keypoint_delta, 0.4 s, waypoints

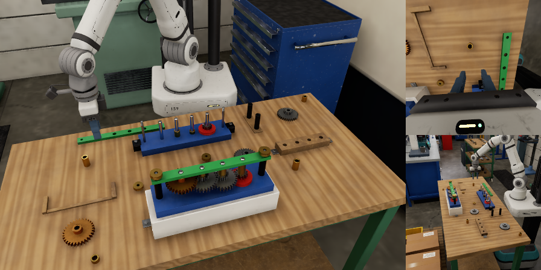R -324 599 765, 1 100 0, -28 0 96, 36. Base. Camera 724, -1 63 78, 100 1 0

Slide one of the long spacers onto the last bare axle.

R449543479498499499498499499 B500500500
